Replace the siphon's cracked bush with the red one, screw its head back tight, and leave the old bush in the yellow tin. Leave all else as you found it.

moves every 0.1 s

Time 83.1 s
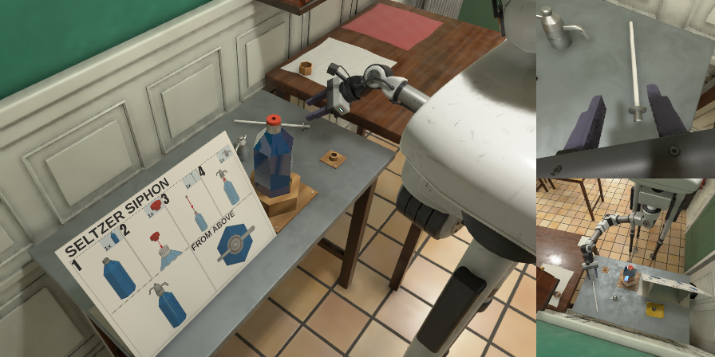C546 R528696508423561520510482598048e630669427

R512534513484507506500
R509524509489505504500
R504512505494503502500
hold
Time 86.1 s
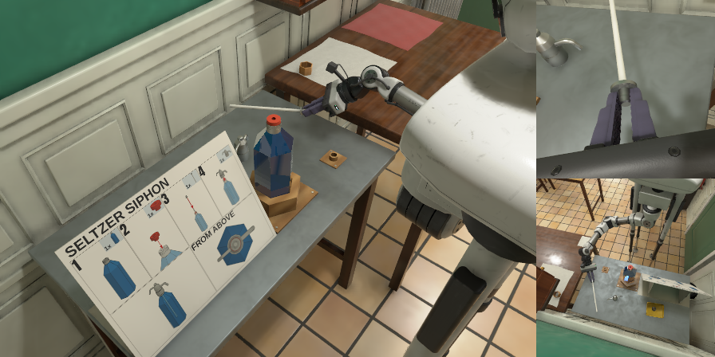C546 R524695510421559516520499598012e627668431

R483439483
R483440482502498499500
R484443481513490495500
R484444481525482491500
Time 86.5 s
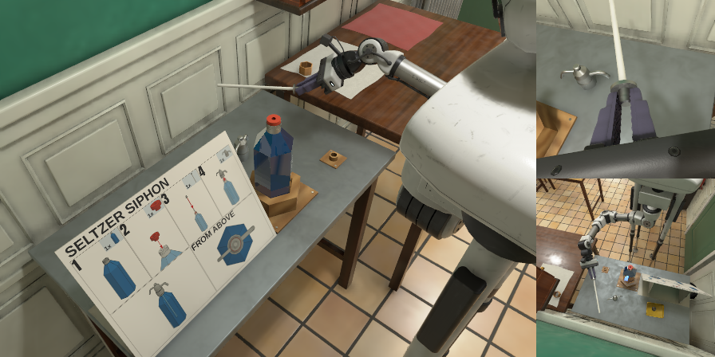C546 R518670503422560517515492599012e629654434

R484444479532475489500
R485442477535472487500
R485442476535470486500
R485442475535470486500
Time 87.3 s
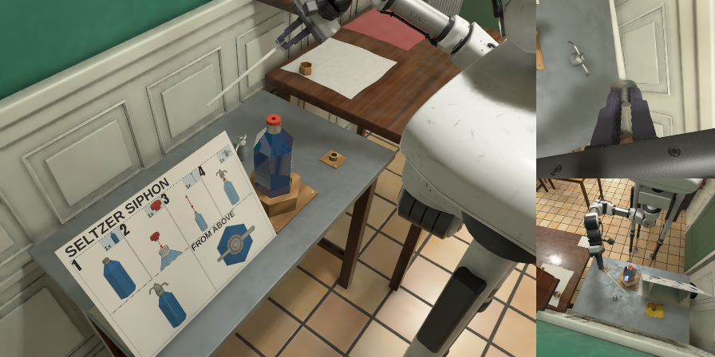C546 R506624482433572519435431531012e619623442

R488445466531466485500
R490446464530466485500
R491448461529465485500
R491451459528464484500
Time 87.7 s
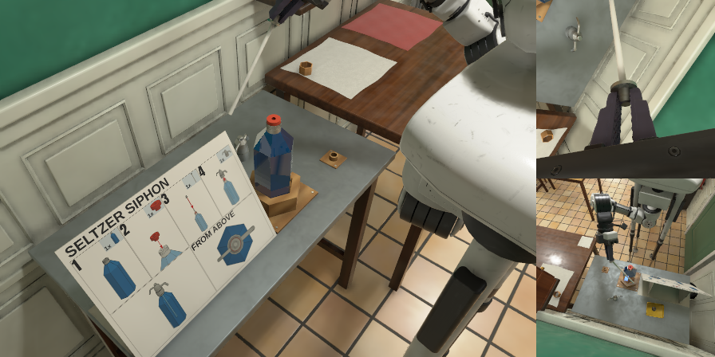C546 R502602468440577521421448467012e610607443

R493454455527463484500
R496459452526464484500
R499473452523467486500
R501489457519472488500
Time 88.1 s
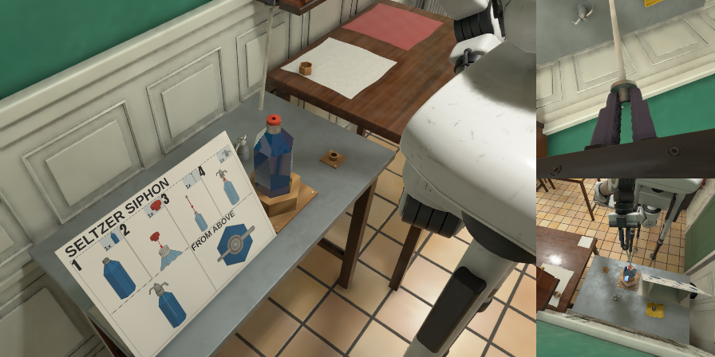C546 R500586449447582522443485419012e600594441

R502505473512481492500
R501512488506489495500
R500511498
hold
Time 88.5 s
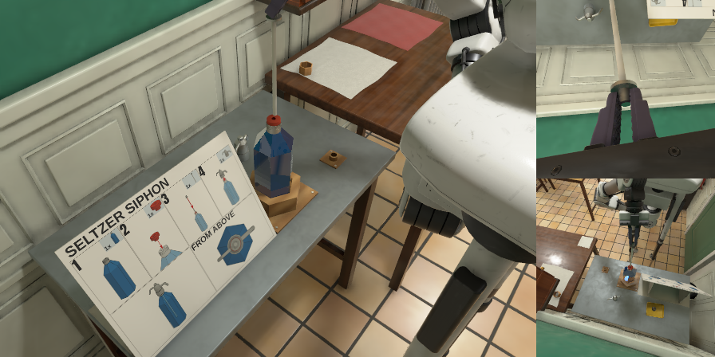C546 R500588441450584522459500409012e599595442

R500501500500500500500
hold
hold
hold
R499502501
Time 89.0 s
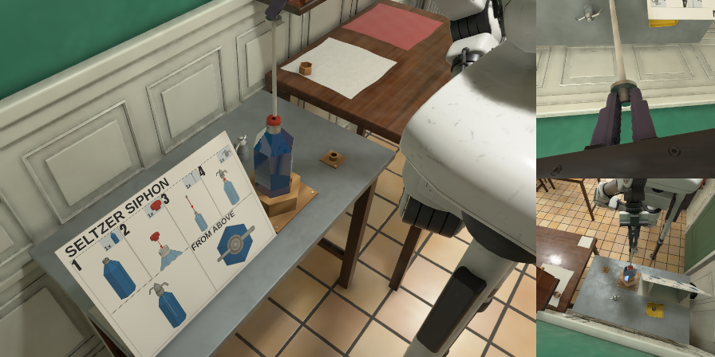C546 R500589441450584522459500409012e599595442

R499504501
R499505501
R499505501
R500506500
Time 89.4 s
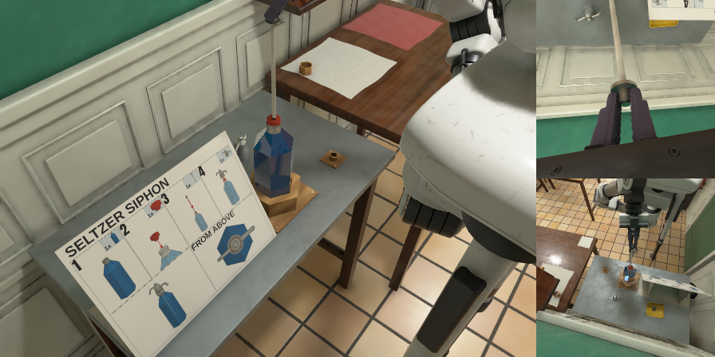C546 R500590442450584522459500409012e599596442

R500506500
R500505500
R500504500
hold
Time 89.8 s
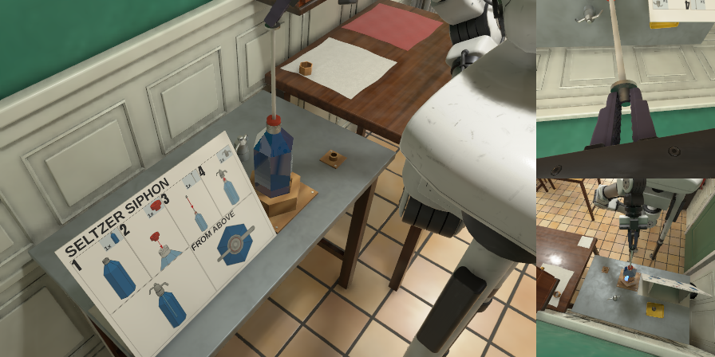C546 R500593442450584522459500409012e600597443

hold
hold
R500506500
R500514500
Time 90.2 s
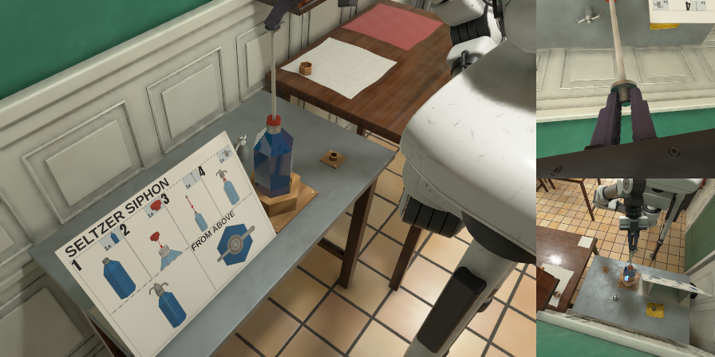C546 R500594442450584522459500409012e600598443

R500527500e510513502
R501538499
R501545499
R501547499
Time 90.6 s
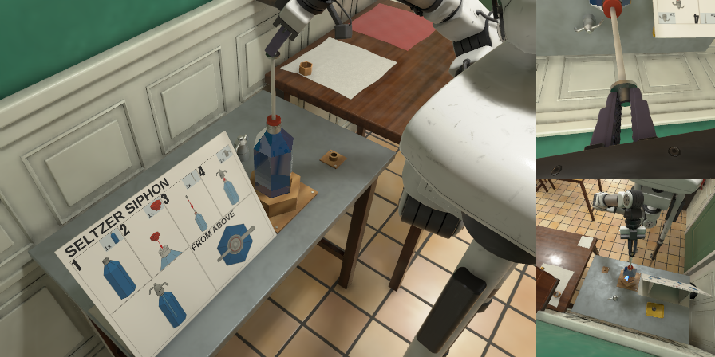C546 R500610441450584522459500409012e604605444

R501548500
R502548499
R502547499
R501547499
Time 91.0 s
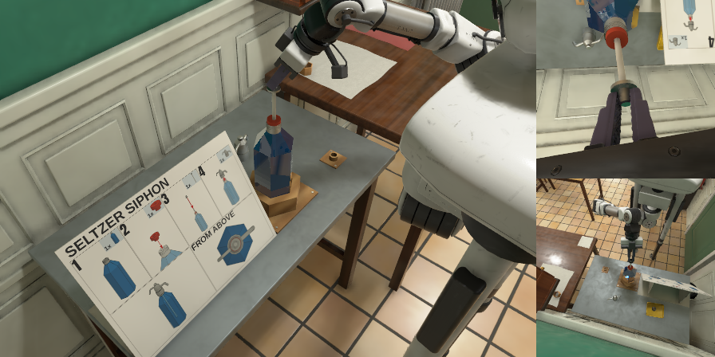C546 R500629441450584522459500409012e609616446

R501545499
R501542499
R501531499
R501520499
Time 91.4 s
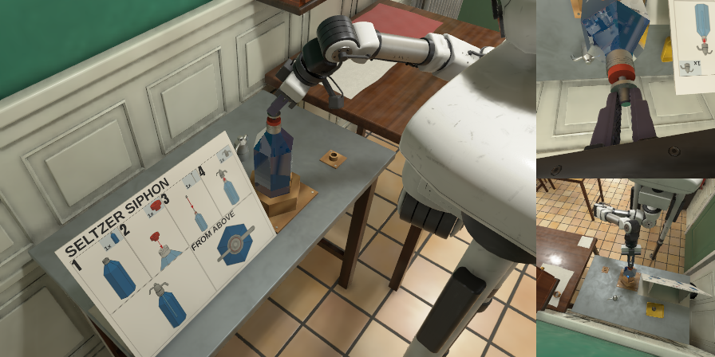C546 R500645441450583523459500409012e612625446

R501511500
R501506500
hold
hold
hold
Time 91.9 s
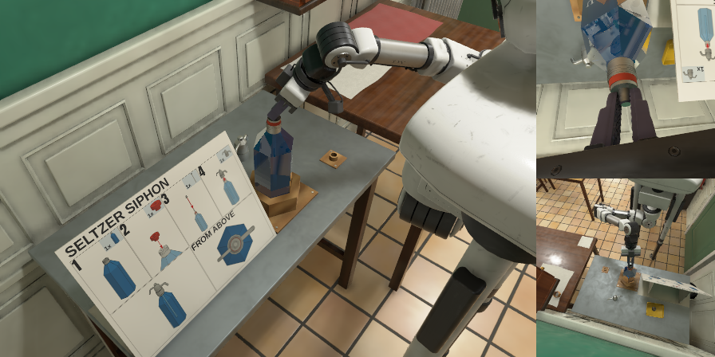C546 R500647441450584522459500409012e613627446

R500499499500500500540
R500499499500500500540
R500500499500500500540
R500500500500500499540
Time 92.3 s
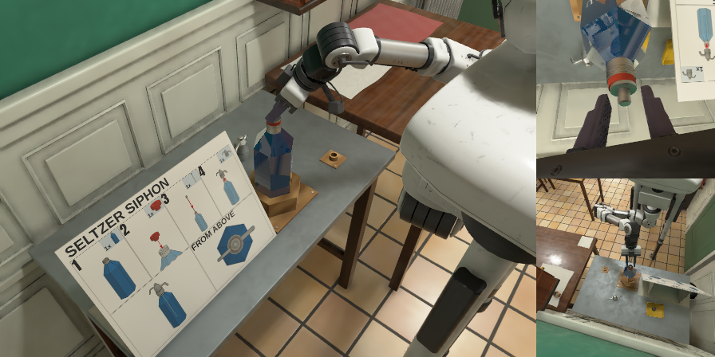C546 R500647441450583523459500409042e613627446

R500500500500500499535
hold
hold
hold
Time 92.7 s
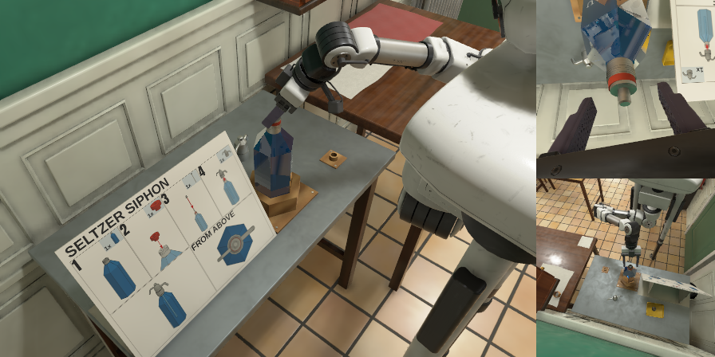C546 R500647441450584523459500409070e613627446

R500494500
R500482500
R497475506497502499500
R491475517493507495500
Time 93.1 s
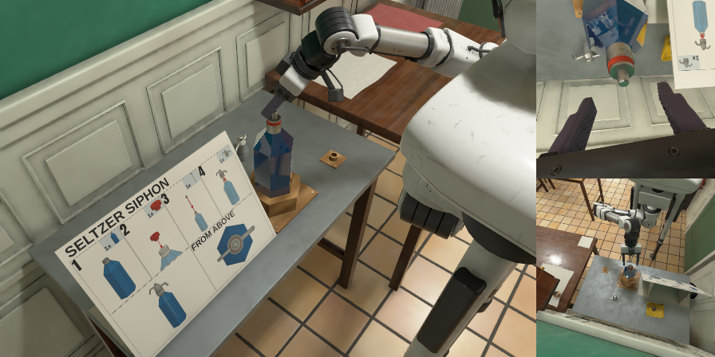C546 R500640442452585521457498410070e611623447

R483491530489512491500
R477513541487515488500
R475533545487517487500
R476544544487519487500
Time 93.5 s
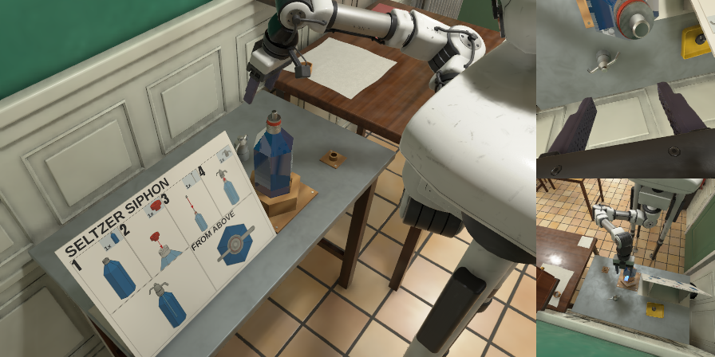C546 R491646458471595513438491422070e596616451

R479550540489519486500
R481554537490519485500
R483557534491519485500
R484559531493518486500
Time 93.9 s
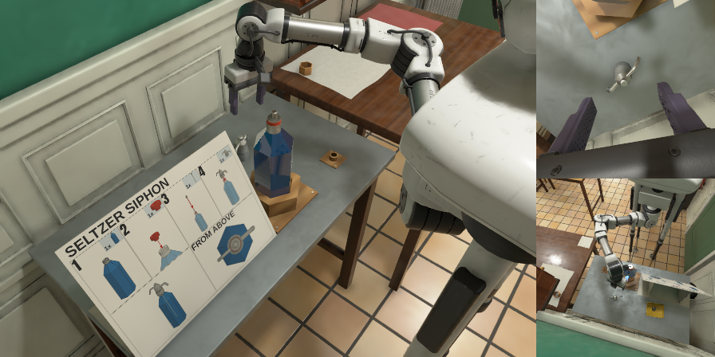C546 R483668473493600502418496442070e577619456

R485561528495513490500
R486561524498506495500
R489555519
R494542511501500500500
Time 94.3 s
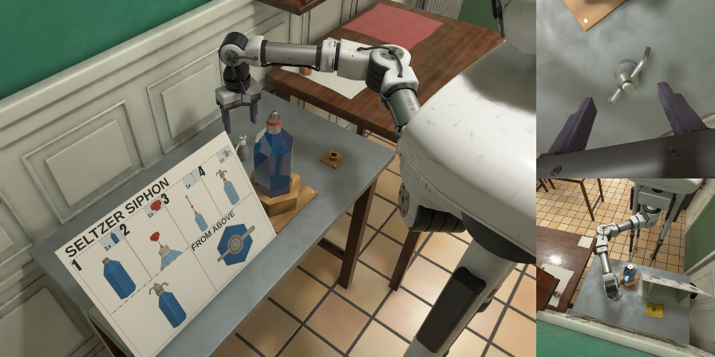C546 R478691482500600499414500449070e565630458

R497526505
R499512502
hold
hold
hold
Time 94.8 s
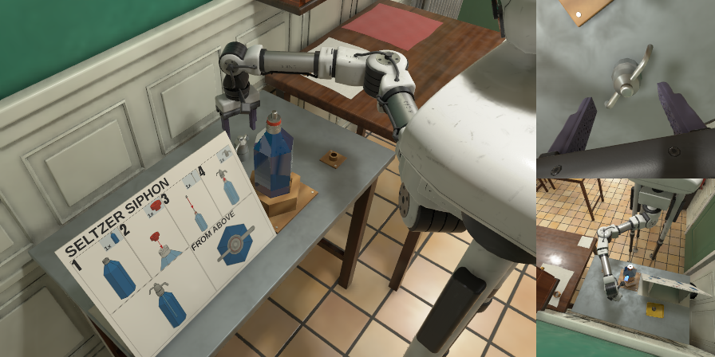C546 R477695483500600500414500449070e564633458

R500510500
R499520500500501500500
R499530500
R499533501
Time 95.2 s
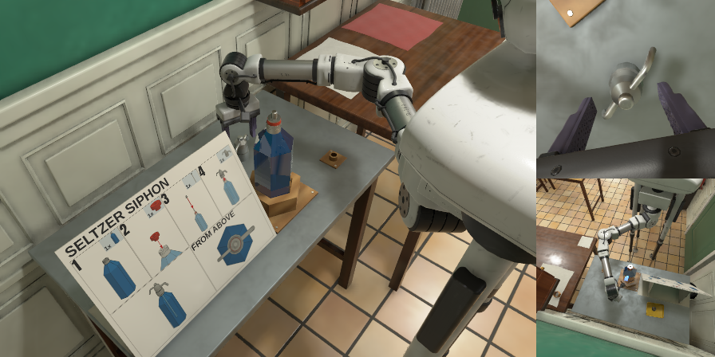C546 R477704483500600500413500450070e563636458

R500534500
R500531500
R500523499
R500515500
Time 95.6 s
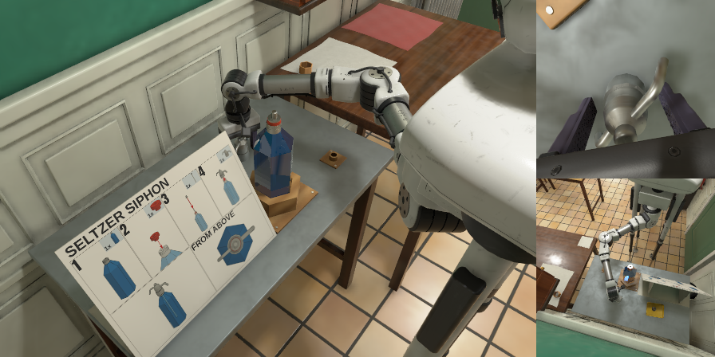C546 R477715483500600500413500450070e563643458

R500507500
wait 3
R500500500500500500460
R500500500500500500460
R500500500500500500460
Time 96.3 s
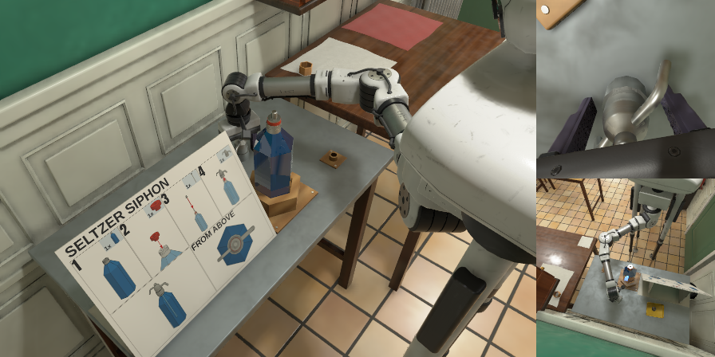C546 R477716483500600500413500450070e562643458

hold
hold
R500500500500500500460
R500500500500500500460
R500500500500500500490
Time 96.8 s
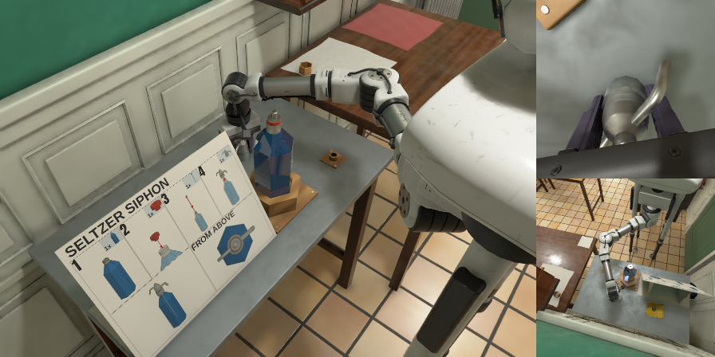C546 R477716483500600500413500450045e562643458

R500494500500500500490
R500483500500500500490
R501467499501501500500
R502452496500502500500
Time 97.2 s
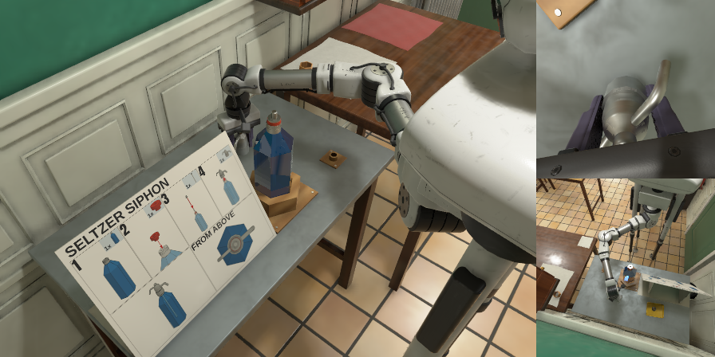C546 R477708482500600500413500451045e563640458

R505442491500502500500
R508437487500502500500
R510436482500502500500
R512436479500503500500
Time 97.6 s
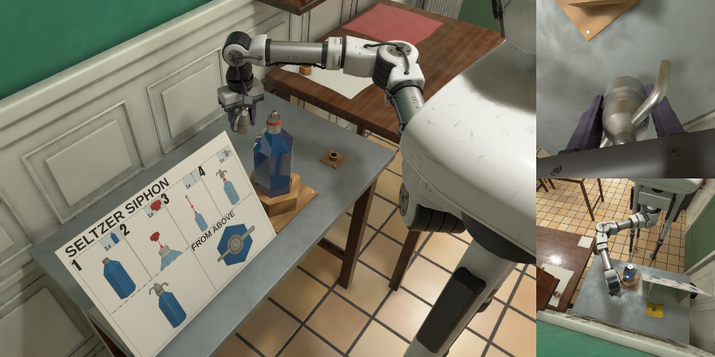C546 R481683477499600501411500454045e568627458

R513438476
R515439474499502500500
R517441470499502500500
R519443468499503499500
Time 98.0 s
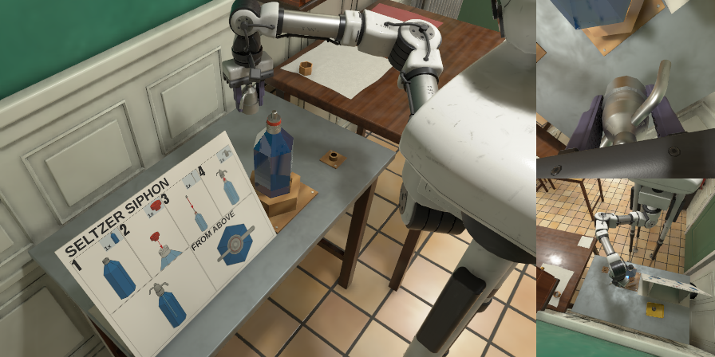C546 R487658465499600501410499456045e575614455

R520446464500503499500
R522449461
R524458458499502500500
R525470456499503500500
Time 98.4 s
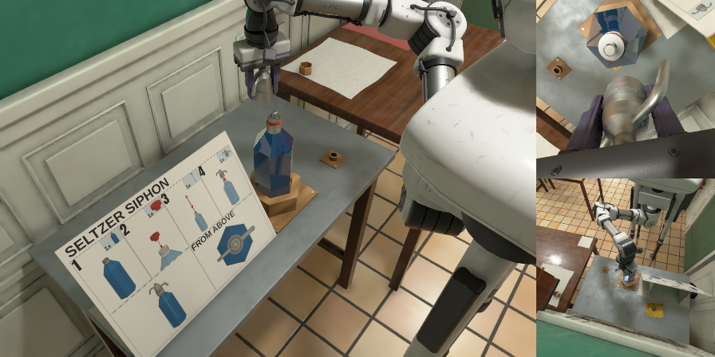C546 R496639449499600501409500460045e582603450

R521489463
R514509477
R506522490
R502523497499501500500
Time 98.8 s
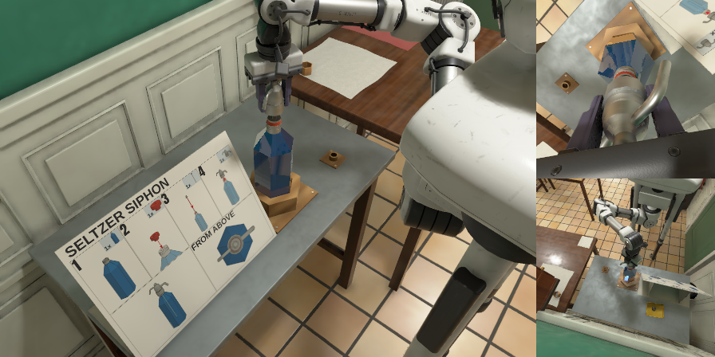C546 R501643441500600500408500461045e588603449

R500516499
hold
R500501500
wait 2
R500500500
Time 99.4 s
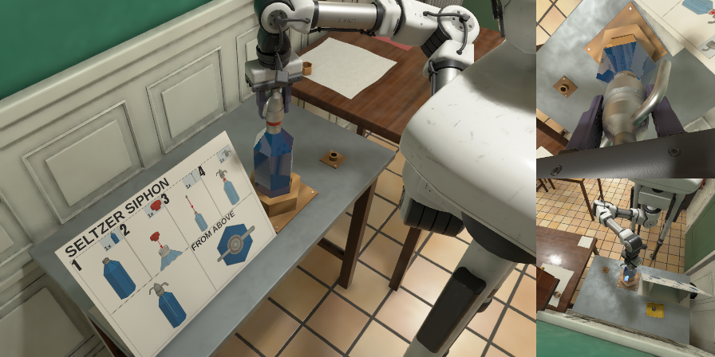C546 R501646441500600500408500461045e589605450

R499502500
R499504500
R500505500
R500505500
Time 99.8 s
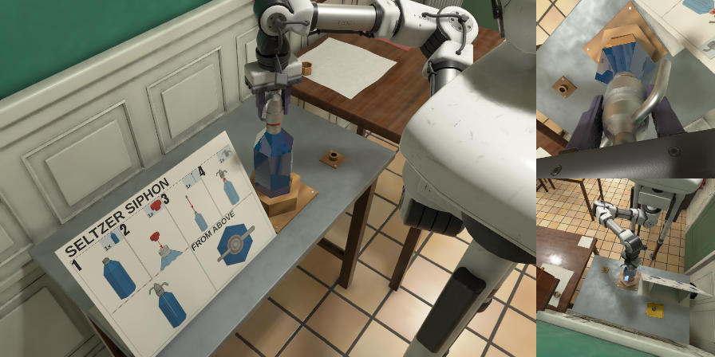C546 R501648441500600500408500461045e589606450

R500505500
R500505500
R500505500
R500505500
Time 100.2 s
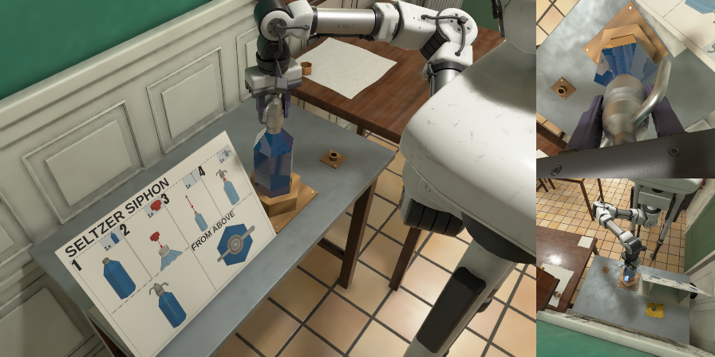C546 R501650441500600500408500461045e589607450

R500505500
R500504500
hold
R500502500
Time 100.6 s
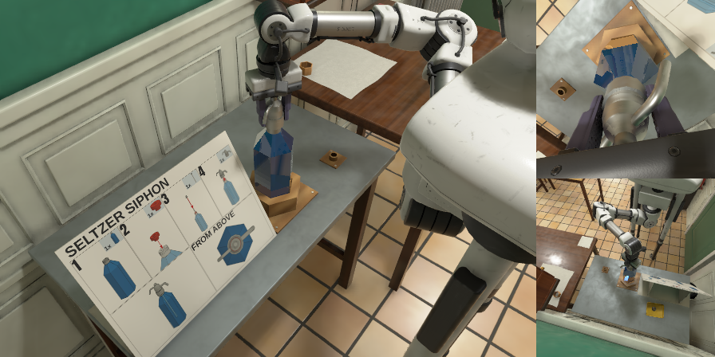C546 R501652441500600500408500461045e589607451

hold
hold
R499502500500507500500
R499502500500517500500
R500502500500532500500
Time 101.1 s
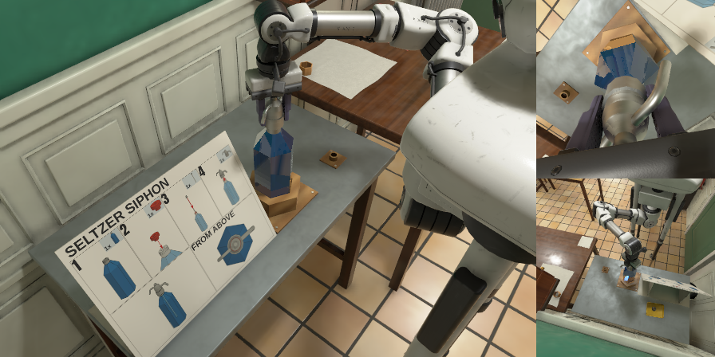C546 R501652441500600500404500471045e589606450

R500502500501545500500e502492497
R500502500501554500500e501495498
R500502500501557500500e500499500
R500502500500558500500e501498499
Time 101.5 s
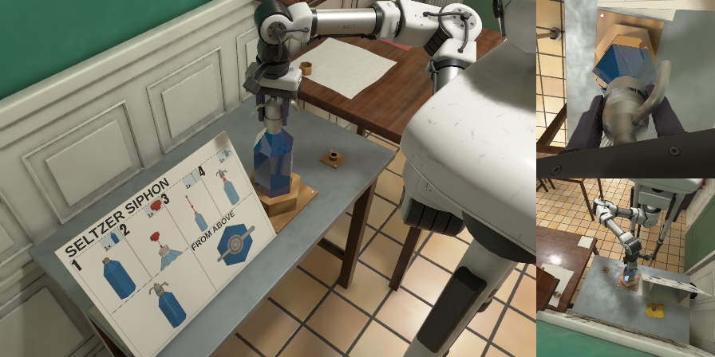C546 R501652441500600500408500539045e590604449

R500502500500558500500e501500500
R500502500501559500500e501498499
R500502500501559500500e500504502
R500502500501559500500e501498499
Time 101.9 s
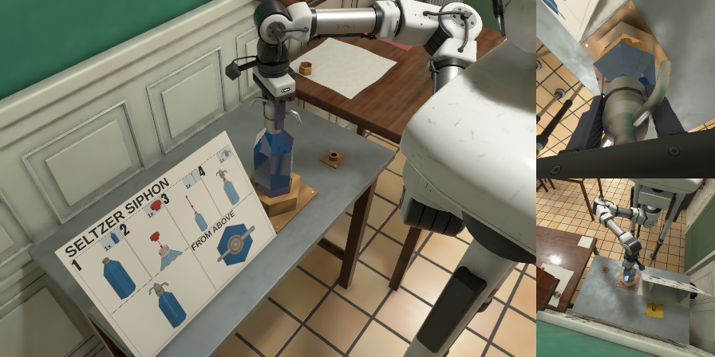C546 R501652441500600500466500594045e589604449

R500502500501558500500e501501500
R500502500501558500500e502496498
R500502500501558500500e501502501
R500502500501559500500e501500500
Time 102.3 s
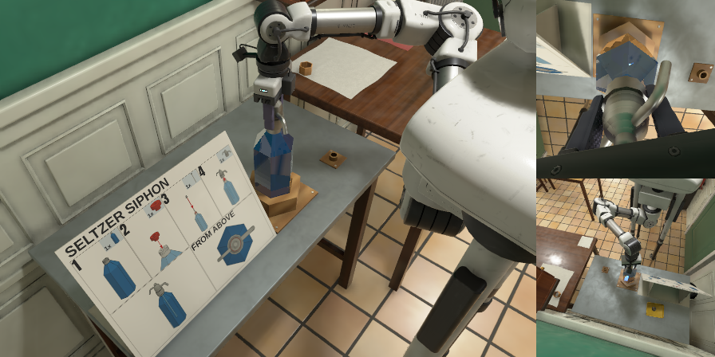C546 R501652441500600499545501590045e590603449

R500502500501559500500e500503501
R500502500501559500500e501498499
R500502500501558500500e500500500
R500502500501558499500e500495498
